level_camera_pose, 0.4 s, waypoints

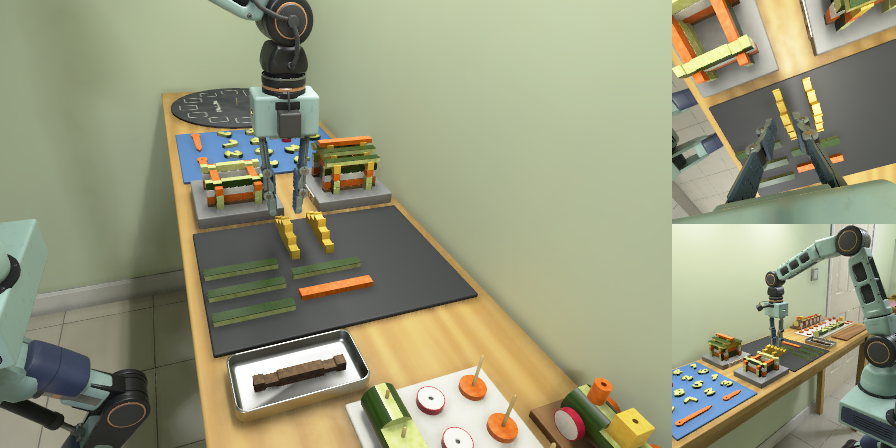R -68 362 652, 0 100 0, 96 0 28, 29. Base. Camera 448, 3 53 85, 100 -5 0
R483590413500600500596500528029 B500500500

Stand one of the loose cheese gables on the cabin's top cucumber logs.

R484593412501600499594500535029
